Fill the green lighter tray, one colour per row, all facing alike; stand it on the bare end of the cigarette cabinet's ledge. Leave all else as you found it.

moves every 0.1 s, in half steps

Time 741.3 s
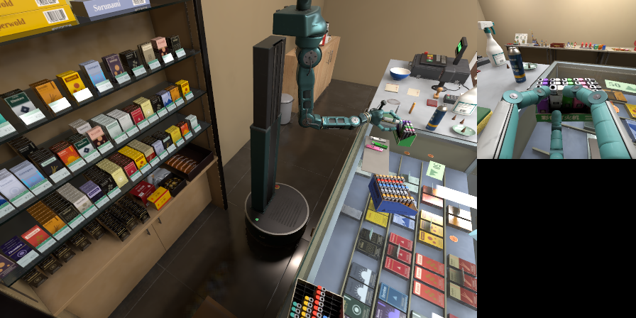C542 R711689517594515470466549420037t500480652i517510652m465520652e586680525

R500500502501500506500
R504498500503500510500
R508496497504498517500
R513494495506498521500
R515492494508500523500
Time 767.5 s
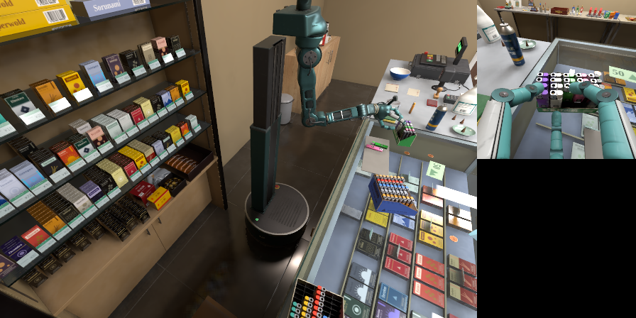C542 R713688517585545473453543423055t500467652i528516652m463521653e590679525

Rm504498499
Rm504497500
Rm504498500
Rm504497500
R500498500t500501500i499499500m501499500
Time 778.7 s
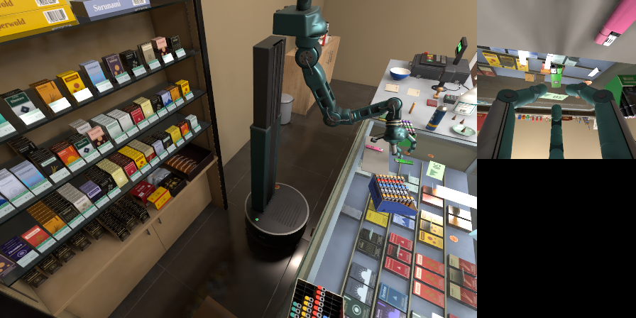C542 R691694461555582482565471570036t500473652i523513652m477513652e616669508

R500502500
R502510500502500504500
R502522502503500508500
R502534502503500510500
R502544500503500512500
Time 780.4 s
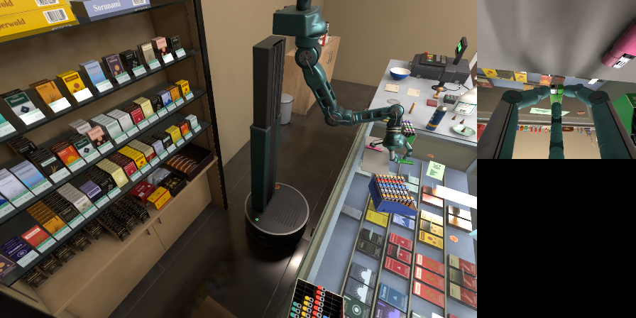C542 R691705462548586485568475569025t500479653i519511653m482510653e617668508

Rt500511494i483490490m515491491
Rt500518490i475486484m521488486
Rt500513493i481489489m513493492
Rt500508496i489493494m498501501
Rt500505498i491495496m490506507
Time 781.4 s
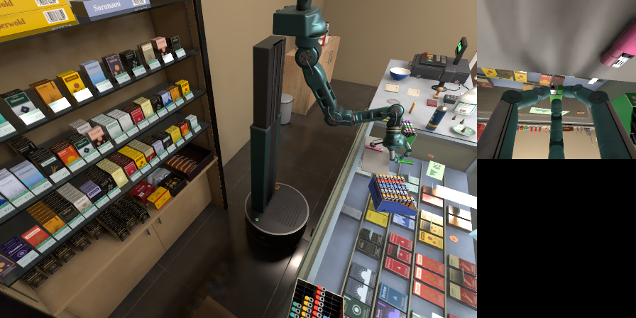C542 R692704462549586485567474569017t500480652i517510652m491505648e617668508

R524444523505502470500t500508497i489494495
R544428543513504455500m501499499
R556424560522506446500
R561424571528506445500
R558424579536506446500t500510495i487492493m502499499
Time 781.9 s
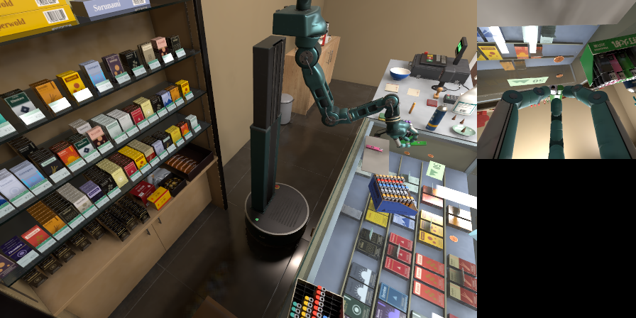C542 R704685474578562492553440560016t500480652i517510652m493504647e614670511

R551424582542506444500t500512495i485491492m504498498
R539422581549508443500t500514493i482489490m506496496
R529422582556510444500t500516492i480488488m507496495
R518426574564514449500t500517491i478487486m507496495
R507436565570514453500t500517491i477486486
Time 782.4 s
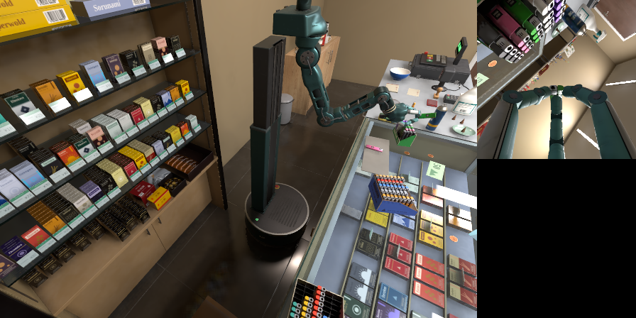C542 R715663496599516501516403516009t500481651i517510652m500500642e609673516

R498448556573514460500i478487486m502499499
R489456547576514464500t500517492i478487486
R483468540580512471500
R478480536581510477500
R476490536580506483500t500516492i479487487m499501501
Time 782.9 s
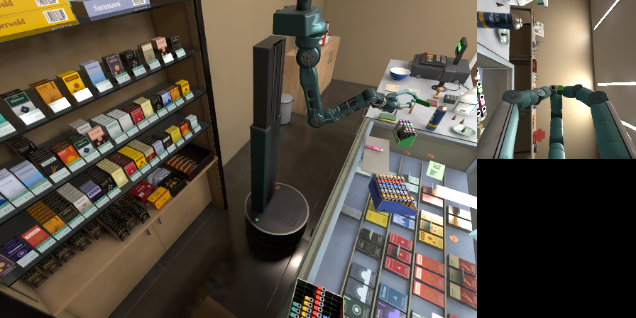C542 R712651509599489488484417447010t500481651i517510652m502499641e597678521

R474502533582502485500
R475514529584502489500
R473526525585502493500i480488488
R472538519583502497500
R468552513583504499500
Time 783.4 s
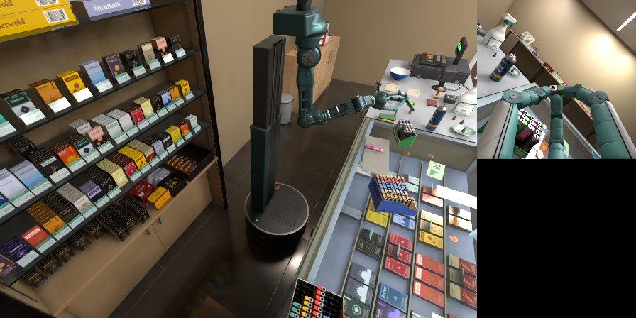C542 R705655516597493478477473407010t500481651i517510652m501499641e584680525

R469566505582506503500
R470578497582510507500
R479590490573512510500
R491594487559512511500
R506572487536510506500
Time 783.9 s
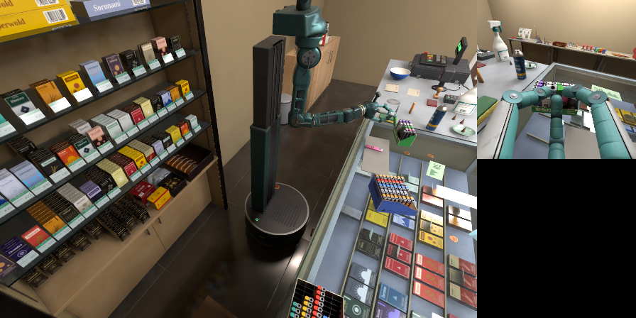C542 R698676515594518473468541415010t500481651i517510652m501499641e573680527

R517544490t500513494i483489491m497502503
R515518494t500508497i490493495m491505506
R504504498500500500500t500506497i492494496m489506506
Rt500506498i492494496
Ri492494496m496502502
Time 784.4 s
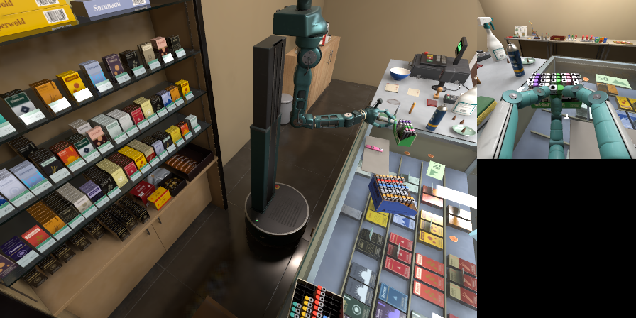C542 R700685513593523472464549421017t500480652i517510652m491505647e575680526

R500500500t500508497i491493495m501500500
Rt500509496i490493495m502499499
Rm489506504
Rm490506503
Rm490506503
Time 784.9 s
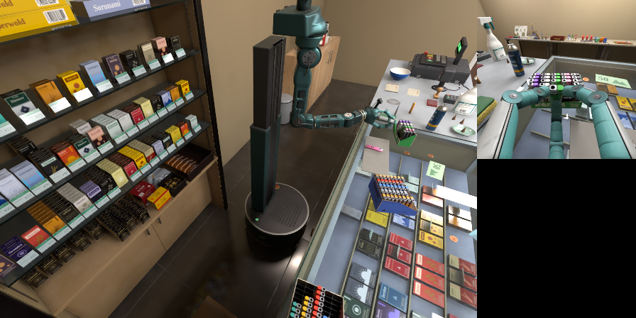C542 R700685513593522472464549420022t500480652i517510652m485509650e575680526

Rm490506502
Rm490506502
Rm490506501
Rm490506501
hold
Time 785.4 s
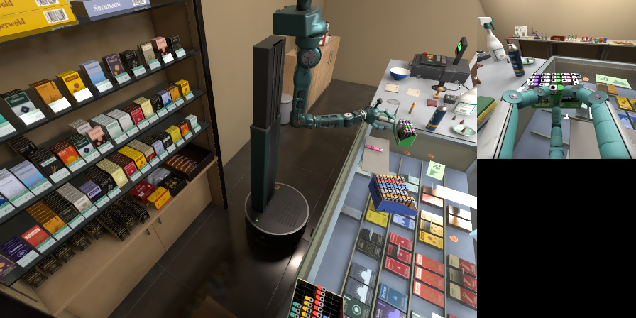C542 R700685513593522472464549420032t500480652i517510652m471517652e575680526

hold
hold
hold
R506498499496500496500
R513496495493502493500
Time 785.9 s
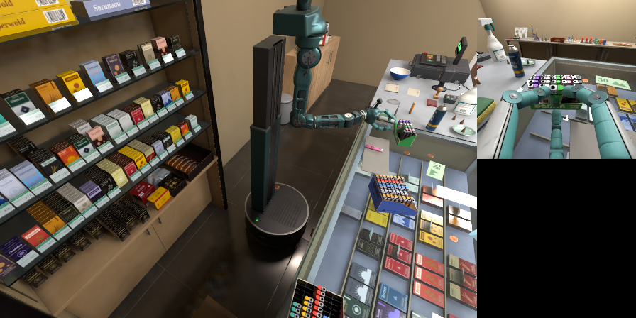C542 R701685513594520471465548420035t500480652i517510652m467519653e575680526

R519500494494502495500
R521504494
R519508494
R517508494
R513510495
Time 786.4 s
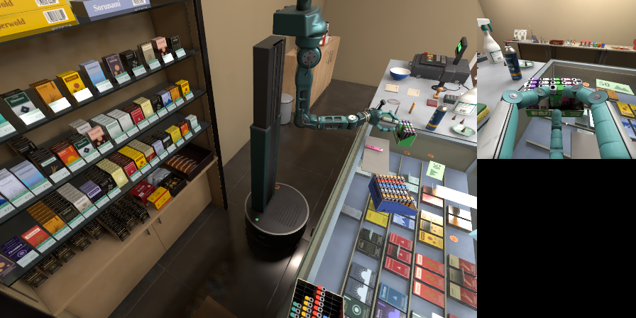C542 R706686512594518470465547419035t500480652i517510652m467519653e580680525

R506512499
R502510500
R502508500
R500504500
R498502500
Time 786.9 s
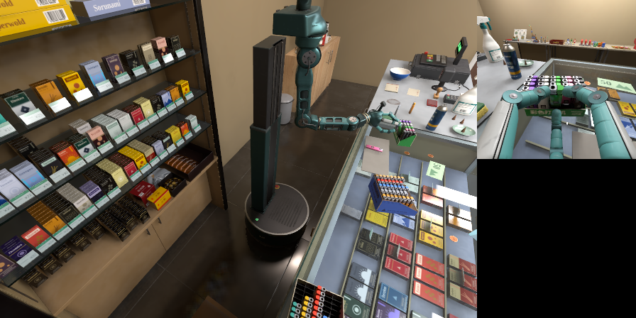C542 R707688512594518470465547419035t500480652i517510652m467519653e582680525

R496502500
R496502502
hold
R498502502
R500500500502500504500
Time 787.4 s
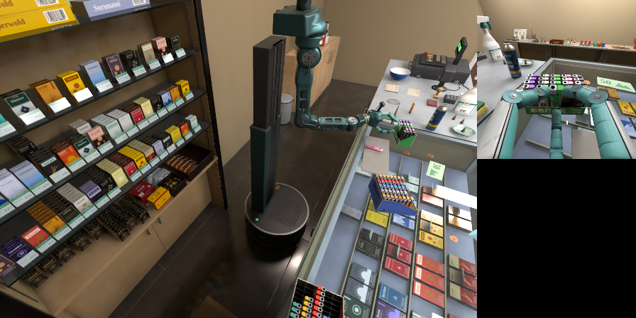C542 R706689512594519470465547419035t500480652i517510652m467519653e581680525

R504498500503500510500
R510494497504500517500
R512494497508500523500
R515494496507500525500
R515496494508500523500
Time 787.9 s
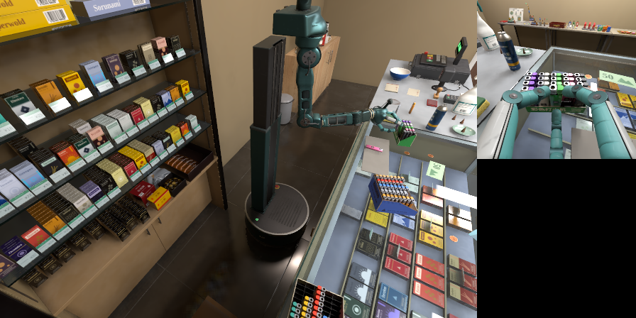C542 R709688511589536472457544421035t500480652i517510652m467519653e584680525

R515498494508500523500
R513500495508500521500
R508500497505502513500
hold
hold
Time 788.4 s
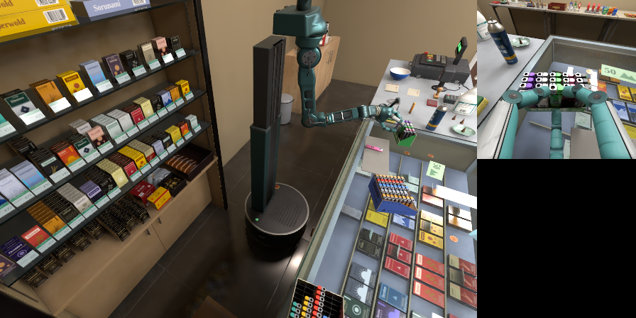C542 R711688510583548473451542423035t500480652i517510652m467519653e590679524

hold
hold
Rt500506497i492495496m499501499
Rt500502499i497498499m499500500
Rt500499500i501500500
Rt500499500i501501500m499501500
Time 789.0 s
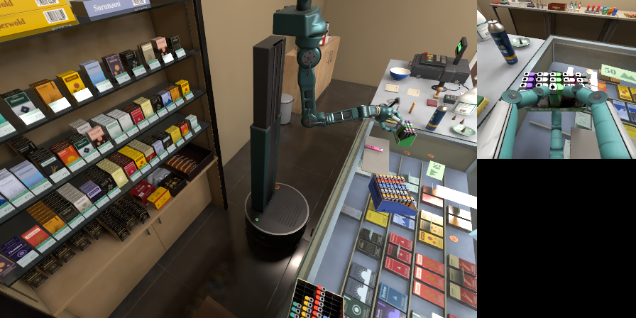C542 R711688510583548473451542423037t500479652i518510652m466520652e590679524

Rt500498500i501501500m498501500
Rt500498500i502501500m498501500
Rt500493500i506504500m495503500
Rt500490500i509505500m497502500
Rm499500500
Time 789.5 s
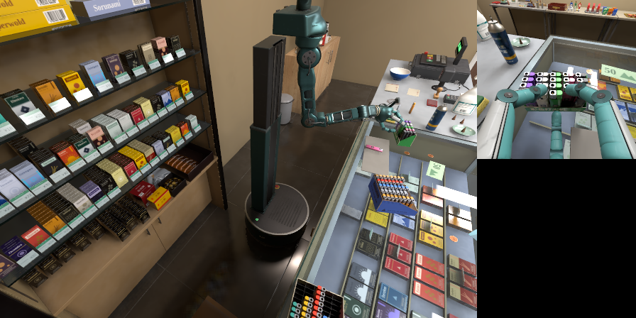C542 R711688510583548473451542423047t500473652i522513652m463521653e590679524

Ri505503500m502499500
Rm504498500
Rm504498500
Rm505497500
Rt500500501m504497500
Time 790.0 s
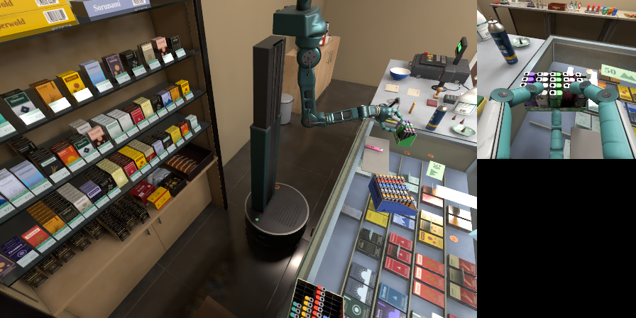C542 R711688510583548473451542423054t500467652i529517653m465520653e590679524

Rm505497500
hold
hold
R494484501500498500500t500503500i498499500
R491466505t500506500i496497500m505497500
